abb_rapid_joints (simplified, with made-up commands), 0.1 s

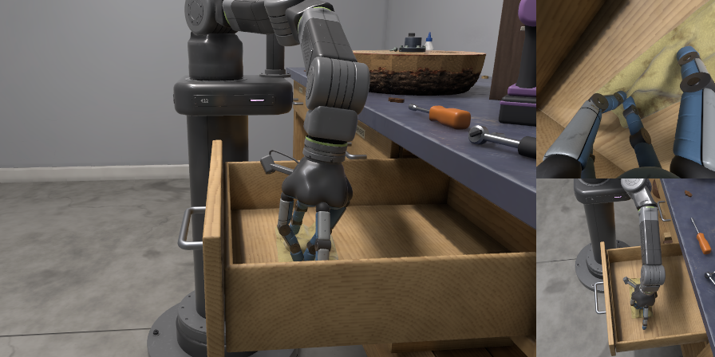R joints -36 90 -62 44 -120 -70 86, 654 137 639, 0 -14 -99, -4 99 -14, 0, tips 0 -9 149, 93 0 143, 1 4 151, -93 0 144. Camera 1273 22 953, -95 9 -30, 9 100 0
MoveAbsJ [-35.9,90.1,-61.7,43.8,-119.7,-70.3,86.4], v10, fine, tool0;
g_MoveTo 0.0;
Set_thumb [0.0,-8.8,148.5];
Set_index [93.4,-0.1,143.4];
Set_middle [1.1,3.8,150.7];
Set_ring [-93.2,0.0,143.6];

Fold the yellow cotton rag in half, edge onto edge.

g_MoveTo 25.2;
Set_thumb [0.0,-22.8,146.8];
Set_index [112.0,-0.1,131.0];
Set_middle [0.1,19.8,147.0];
Set_ring [-111.0,0.0,131.5];
